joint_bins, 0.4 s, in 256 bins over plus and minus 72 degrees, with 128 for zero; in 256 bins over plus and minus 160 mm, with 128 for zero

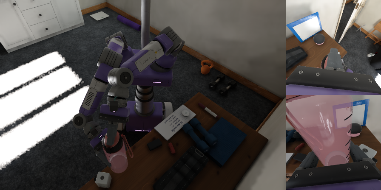R joints -17 70 -52 75 117 74 51, 684 -83 947, 58 75 -31, 80 -61 1, 85. L joints -23 55 14 53 -62 45 -134, 701 -82 1130, 76 -11 -65, -13 -99 1, 0. Torso joints 202. Camera 960 47 1691, -65 -4 -76, -6 100 0

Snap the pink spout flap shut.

128 128 128 128 128 128 128 255 126 117 129 136 130 133 129 109 128
